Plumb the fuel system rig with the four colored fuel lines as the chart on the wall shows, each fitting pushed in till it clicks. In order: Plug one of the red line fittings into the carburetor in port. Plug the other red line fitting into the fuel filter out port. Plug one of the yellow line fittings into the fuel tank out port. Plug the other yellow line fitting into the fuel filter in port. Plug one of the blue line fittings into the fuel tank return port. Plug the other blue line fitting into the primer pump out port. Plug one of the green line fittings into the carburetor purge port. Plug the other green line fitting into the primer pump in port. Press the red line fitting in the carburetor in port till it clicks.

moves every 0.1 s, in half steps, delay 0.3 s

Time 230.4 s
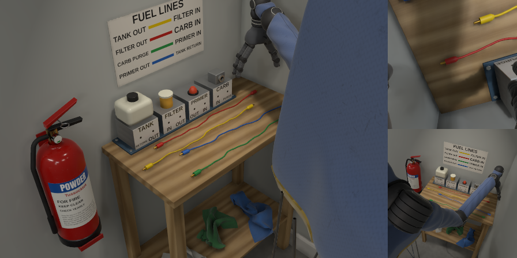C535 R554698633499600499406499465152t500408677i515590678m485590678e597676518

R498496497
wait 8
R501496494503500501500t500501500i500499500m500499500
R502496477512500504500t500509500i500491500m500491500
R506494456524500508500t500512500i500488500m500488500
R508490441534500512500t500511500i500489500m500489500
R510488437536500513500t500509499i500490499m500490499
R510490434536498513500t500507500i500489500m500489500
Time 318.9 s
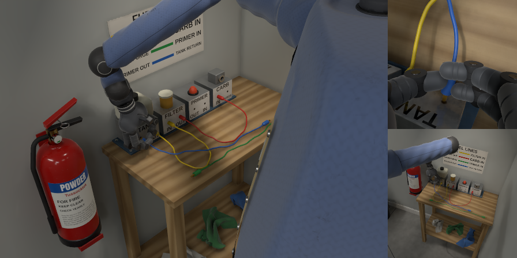C535 R446720542522596519441529424000t500483660i515495656m485509663e518578535

hold
R500498507
R498496511
R495496515m500478487
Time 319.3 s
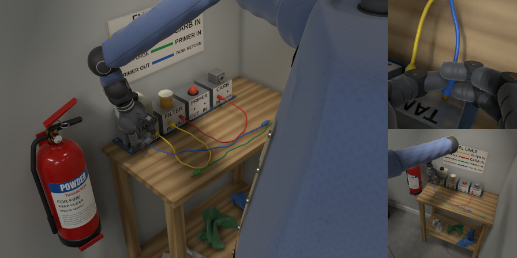C535 R446720543522596519442529424000t500483660i515495656m485510663e517578535

R490496518
R488496519
R487496520
R487496520
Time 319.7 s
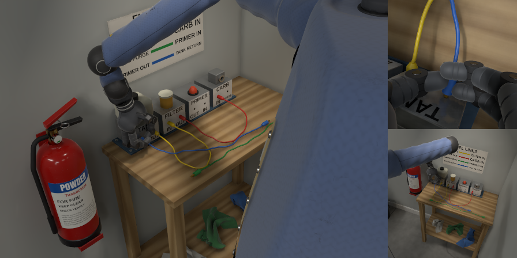C535 R445720544522596519442529424000t500484660i515495656m485510663e517578535

R487494520
R487494520
hold
R491496513
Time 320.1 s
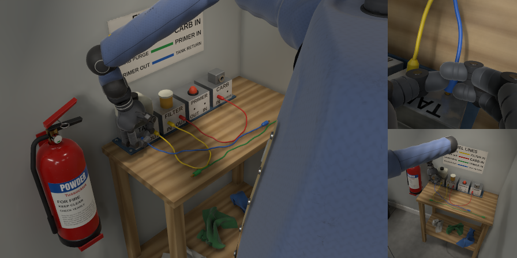C535 R445720545522596519442529424000t500485660i515495656m485511663e516579534

R496498509
R499498506
R501498502
R501498502
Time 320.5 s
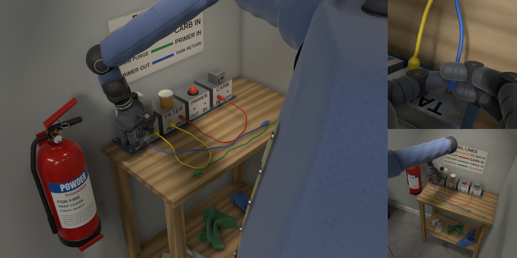C535 R444719545522596519442529424000t500485660i515495656m485512663e516579534

hold
hold
R504498500t500509494i500497498m500488494e492498498
R506498498t500500499i500499500m500499500e494500499
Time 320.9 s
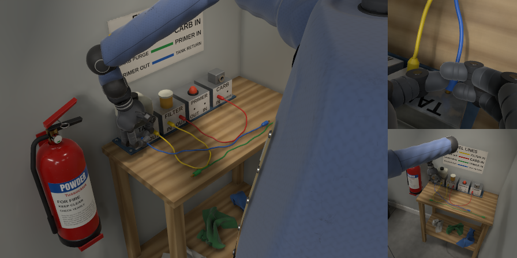C535 R444719545522596520442529424000t500485660i515495656m485511663e516578535

R506498498t500498500i500502500m500501500
Rt500497500i500503500m500502500
Rt500496500i500505500m500503499
Rt500493501i500514502m500508499
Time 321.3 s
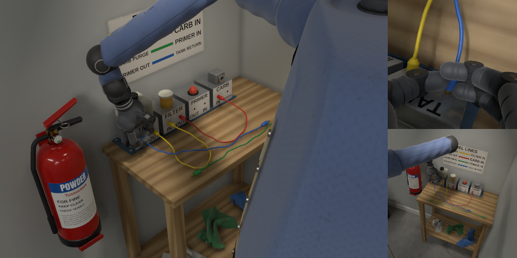C535 R444719545522596519442529424000t500484660i515495656m485512663e516577534

Rt500490501i500522503m500512497
Rt500495499i500524504m500511497
R500498496500500500500t500499499i500526505m500505498
Ri500524504m500500499
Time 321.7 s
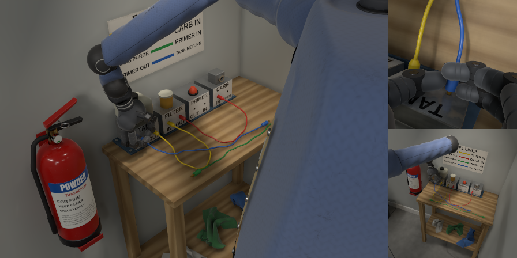C535 R445720545522596519441529424005t500480659i515499655m485516663e517578535

Ri500513503m500497500
Ri500498501
Ri500491500
Ri500491500
